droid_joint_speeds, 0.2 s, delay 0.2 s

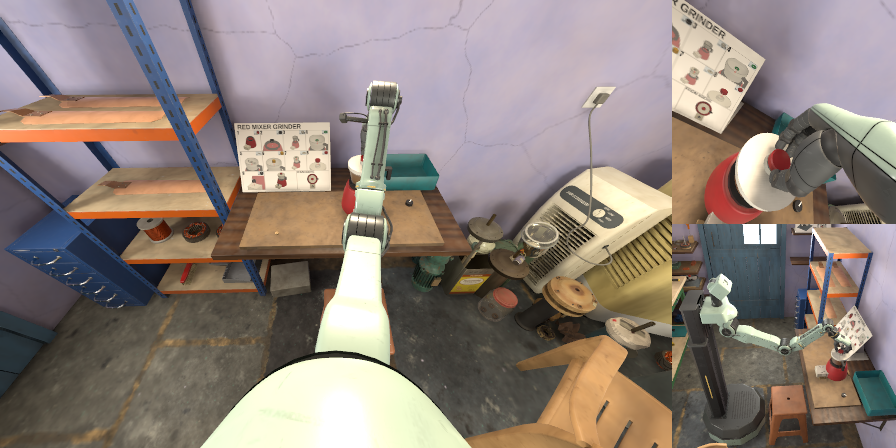R joints 10 65 71 2 -98 -2, 848 -112 255, 2 0 -100, 99 -12 2, 32, tips 19 29 148, 31 81 150, 8 80 150, -14 51 67. Torso joints 464. Base. Head 0 46. Camera 111 0 665, 69 0 -72, 0 -100 0

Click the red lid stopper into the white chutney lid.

[0.00, -0.07, -0.01, 0.00, 0.07, 0.00, 0.87, 0.015, 0.101, -0.050, -0.005, -0.050, -0.020, 0.000, -0.045, -0.025, 0.000, 0.000, 0.000, 0.000, 0.000, 0.000, 0.00, 0.00, 0.00]
